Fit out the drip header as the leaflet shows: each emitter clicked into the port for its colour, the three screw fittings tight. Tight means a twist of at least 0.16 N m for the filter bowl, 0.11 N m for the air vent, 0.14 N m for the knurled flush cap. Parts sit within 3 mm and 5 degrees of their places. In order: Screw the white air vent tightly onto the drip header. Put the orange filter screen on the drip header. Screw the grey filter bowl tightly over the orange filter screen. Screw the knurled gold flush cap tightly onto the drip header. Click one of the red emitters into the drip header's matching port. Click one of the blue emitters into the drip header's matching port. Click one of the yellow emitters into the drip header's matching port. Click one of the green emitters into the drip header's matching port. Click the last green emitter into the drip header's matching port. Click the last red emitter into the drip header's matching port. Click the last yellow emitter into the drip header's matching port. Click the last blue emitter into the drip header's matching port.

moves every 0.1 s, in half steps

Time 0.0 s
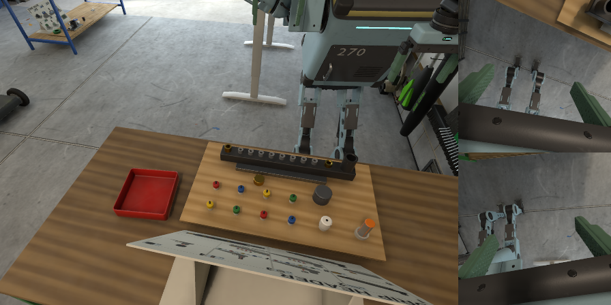C548 R533582446501600500400501507110e485555499 L618596395500600500400500506110e690567403

hold
hold
B501497500
B501494500
B502491500
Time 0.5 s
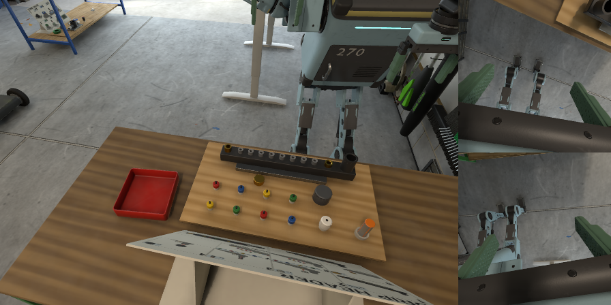C548 R532582446500600500400500507110e484555499 L616596395500600500400500506110e688567403

B503488500
B503485500
B504483500
B505481500
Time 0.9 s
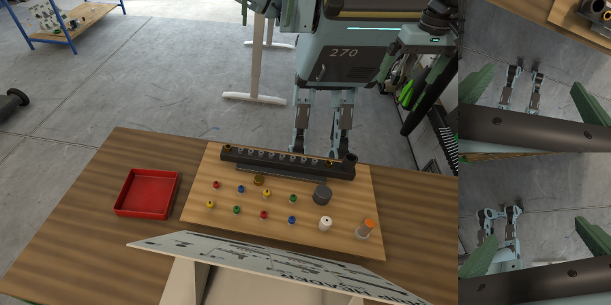C548 R525582445500600500400500507110e478555498 L609596394500600500400500506110e682567402

B505478500
B505476500
B506473499
B507471499
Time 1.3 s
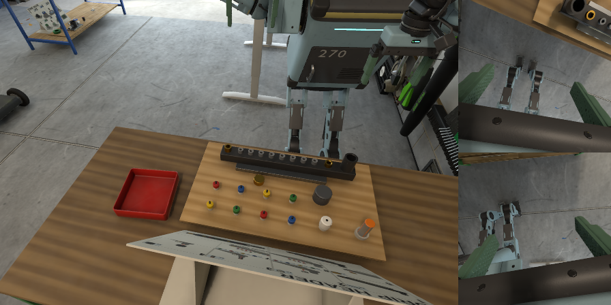C548 R513582443500600500400500507110e467555497 L598596392500600500400500506110e671567400

B507469500
B507468500
B508466500
B508465500
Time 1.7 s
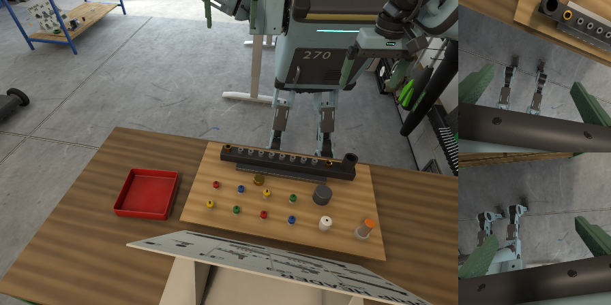C548 R499582441500600500400500507110e453555494 L583596390500600500400500506110e657567398

B509464500
B509463499
B509462499
B509461500
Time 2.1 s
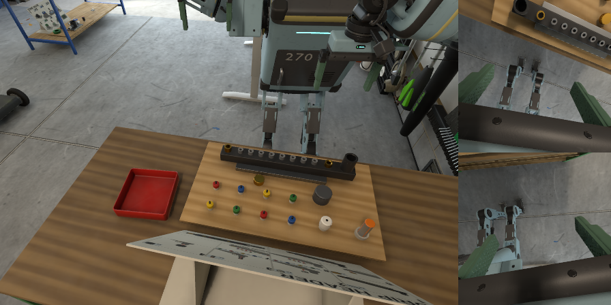C548 R482582438501600500400500507110e436555492 L566596387500600500400500507110e640567395

B509460500
B509460500
B509461500
B509461500
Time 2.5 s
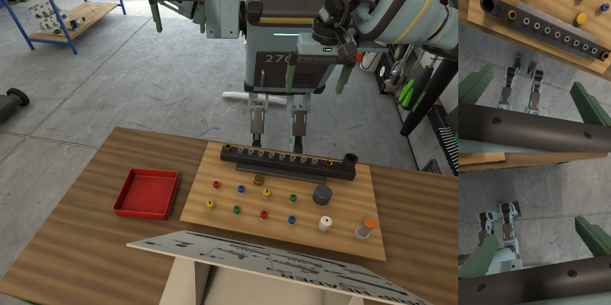C548 R464582435501600500400501507110e418555489 L549596384500600500400500507110e623567392

B509462499
B508462499
B508463500
B508464500
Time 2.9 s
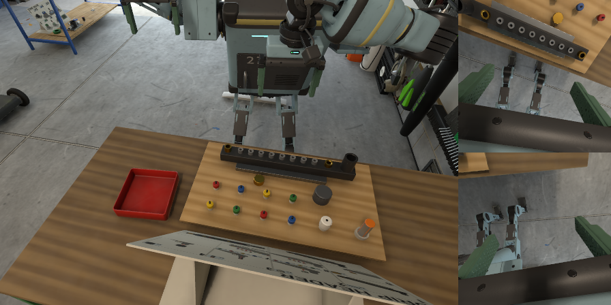C548 R447582433501600500400501507110e401555487 L532596382500600500400500507110e606567389

B508466500
B508467500
B508469500
B507470500
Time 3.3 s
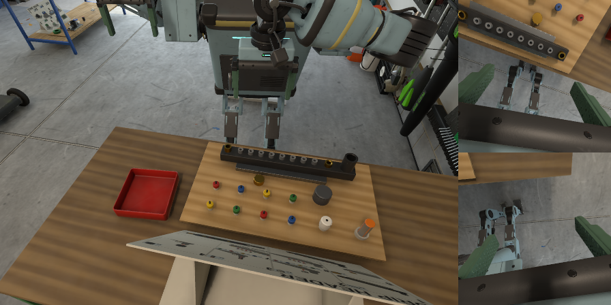C548 R433582430501600500400501507110e387555484 L517596379500600500400500507110e591567387

B506472500
B505475499
B505478499
B505480500
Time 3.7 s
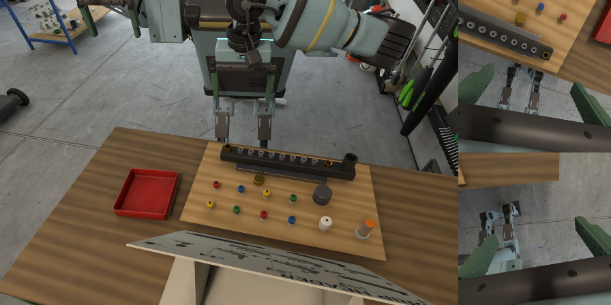C548 R422582429501600500400501507110e375555483 L506596378500600500400500507110e579567385

B505482500
B504484500
B503487500
B502490500
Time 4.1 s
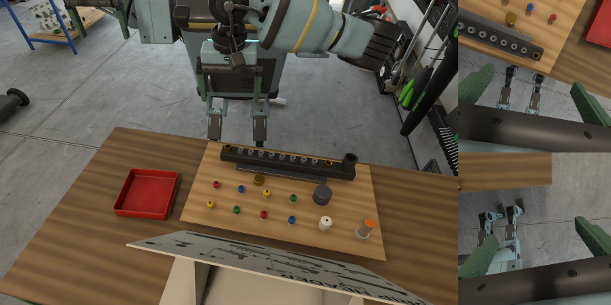C548 R415582428501600500400501507110e368555481 L499596376500600500400500507110e572567384

B501493500
hold
hold
hold
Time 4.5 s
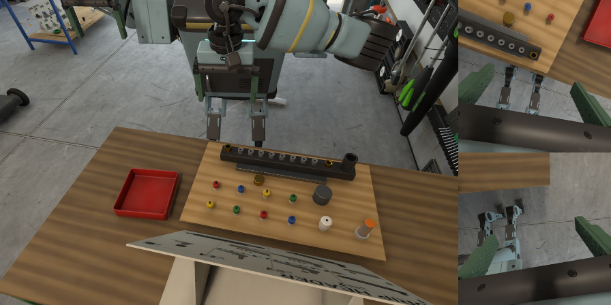C548 R414582428501600500400501507110e366555481 L499596376500600500400500507110e570567384

L516502488500498500500e515492503
L530508474500492500500e535480508
L553524454500480500500e555478512
L573542438500466500460e569498510
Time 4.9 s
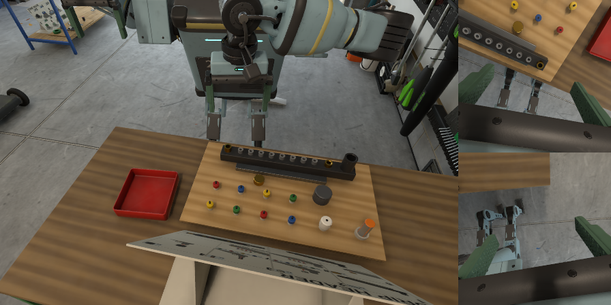C548 R414582428501600500400501507110e366555481 L507600369501600500400501496108e577564385

L584554429500452500460
L586562425500442500460
L586564425498436501466
L586564425498430501500
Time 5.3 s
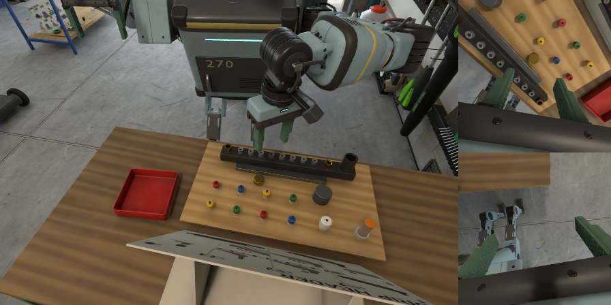C548 R414582427501600500400501507110e366555481 L526614353500600500412500452052e592571386

L586566428500430500500e545530508
L584568426500430500500e537530509
L583570427499434498500e532534508
L583572430499438498500e525536506
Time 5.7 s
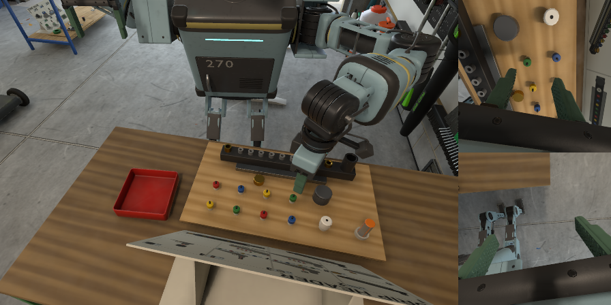C548 R414582427501600500400501507110e366555481 L544629337500600501447500415052e600578388

L578570434497448500500e517534502
L570566440497460500500e506528498
L550554456499476498500
L529538475500488500500
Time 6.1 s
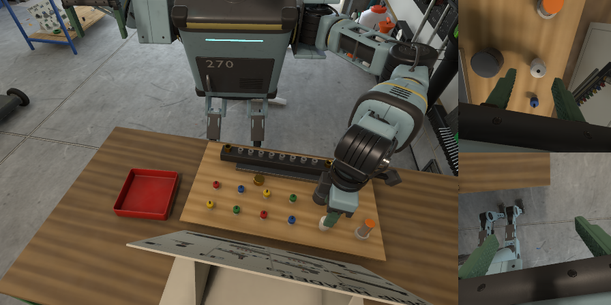C548 R414582427501600500400500507110e366555481 L558642326500600501472501404052e602584388

L510522490
hold
hold
L500500500
L499502498
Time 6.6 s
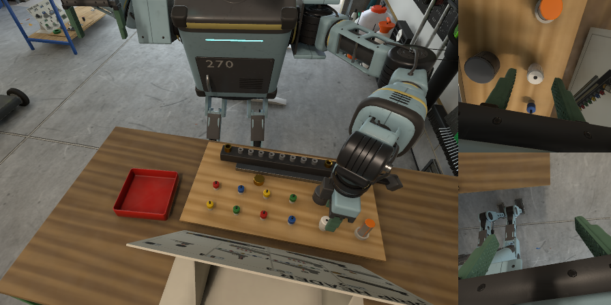C548 R414582428501600500400501507110e366555481 L558644325500600500473500404052e602586388

L496512498
L493524498
L493530498
L496526498
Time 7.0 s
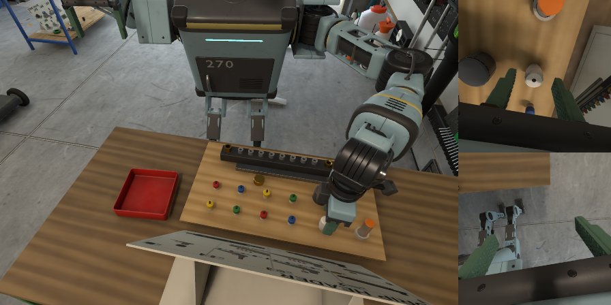C548 R414582427501600500400501507110e366555481 L557648325500600500473500404052e601588387

L500516500
hold
hold
L500500500498500501460
